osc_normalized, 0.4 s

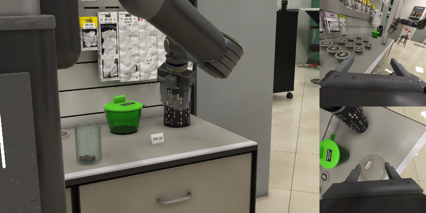R 509 -592 146, 37 -13 -92, -77 -60 -22, 72. L 365 334 157, 44 -88 -17, -88 -46 11, 110. Camera -703 41 450, 88 -42 -23, -43 -90 -1

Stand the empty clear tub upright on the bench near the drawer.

[0.032, -0.466, -0.287, -0.551, -0.078, 0.098, -0.22, 0.000, 0.000, 0.000, 0.000, 0.000, 0.000, -1.00]
